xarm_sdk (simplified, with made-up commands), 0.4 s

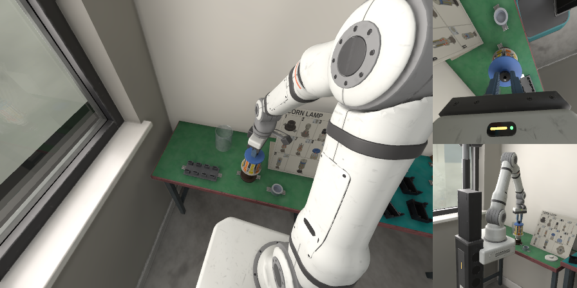R 433 144 956, 0 0 -100, -96 30 0, 22. Base. Camera -5 172 1547, 58 18 -80, 30 -95 0
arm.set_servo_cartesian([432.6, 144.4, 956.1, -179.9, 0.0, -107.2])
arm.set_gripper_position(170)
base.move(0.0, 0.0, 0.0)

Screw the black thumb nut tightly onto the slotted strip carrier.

arm.set_servo_cartesian([432.1, 145.6, 956.3, -179.7, 0.5, -148.0])
arm.set_gripper_position(0)
